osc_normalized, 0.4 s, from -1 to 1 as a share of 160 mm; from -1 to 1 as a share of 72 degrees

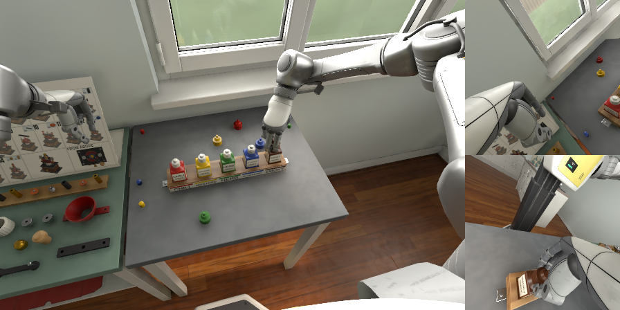R 572 -261 110, 0 -1 -100, -76 65 0, 27, tips 15 28 134, 26 70 135, 7 72 135, -11 47 60. L 598 241 251, 0 0 -100, -98 21 0, 13, tips 15 -30 134, 16 -71 135, 7 -47 80, -11 -44 71. Base. Head -13 51. Camera 129 -17 656, 61 -14 -78, -23 -97 0

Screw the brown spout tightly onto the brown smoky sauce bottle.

[0.002, -0.006, -0.001, -0.004, -0.001, -0.677, 0.77, -0.006, 0.003, 0.002, 0.000, 0.000, 0.000, 0.000, 0.000, 0.000, 0.000, 0.000, 0.000, 0.000, -0.002, 0.001, 0.000, 0.000, 0.000, 0.75, 0.000, 0.000, 0.000, 0.000, 0.000, 0.000, 0.000, 0.000, 0.000, 0.000, 0.000, 0.000, 0.000, 0.000, 0.000, 0.000, 0.000]
